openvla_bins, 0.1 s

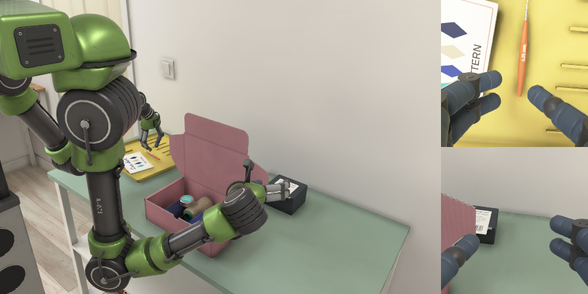R 133 101 919, 63 -10 77, 78 6 -62, 64, tips 0 -41 145, 12 40 147, -12 40 147. L -299 -5 1526, -2 89 45, 72 -29 63, 23, tips 0 21 145, 12 -20 146, -12 -20 147. Base. Camera 1553, 2 -89 -45

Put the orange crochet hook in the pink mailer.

128 128 128 128 128 128 129 128 128 128 128 128 128 128 128 128 128 128 129 128 127 128 48 128 128 128 128 128 128 128 128 128 128 128 128
